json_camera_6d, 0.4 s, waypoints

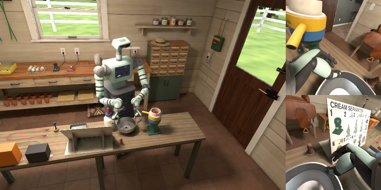R -249 278 1639, 34 89 30, -75 45 -48, 28, tips 13 19 104, 18 60 105, 4 59 105. L -66 262 1685, -44 85 -28, -89 -44 5, 20, tips 12 -23 105, 18 -56 106, 3 -56 106. Base. Camera 1274, 5 -84 -54
{"right": {"position": [-0.249, 0.278, 1.639], "rotation": [0.565, 0.065, -0.823, -0.753, 0.449, -0.481], "gripper": 0.028, "thumb": [0.013, 0.019, 0.104], "index": [0.018, 0.060, 0.105], "middle": [0.004, 0.059, 0.105]}, "left": {"position": [-0.066, 0.262, 1.685], "rotation": [0.080, -0.270, -0.959, -0.895, -0.443, 0.050], "gripper": 0.020, "thumb": [0.012, -0.023, 0.105], "index": [0.018, -0.056, 0.106], "middle": [0.003, -0.056, 0.106]}, "base": [0.000, 0.000, 0.000]}

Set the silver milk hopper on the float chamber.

{"right": {"position": [-0.245, 0.325, 1.663], "rotation": [0.567, 0.074, -0.820, -0.754, 0.447, -0.482], "gripper": 0.028, "thumb": [0.013, 0.019, 0.105], "index": [0.018, 0.060, 0.105], "middle": [0.004, 0.060, 0.106]}, "left": {"position": [-0.077, 0.313, 1.700], "rotation": [0.075, -0.274, -0.959, -0.898, -0.438, 0.055], "gripper": 0.026, "thumb": [0.013, -0.020, 0.105], "index": [0.018, -0.059, 0.106], "middle": [0.003, -0.059, 0.106]}, "base": [0.000, 0.000, 0.000]}
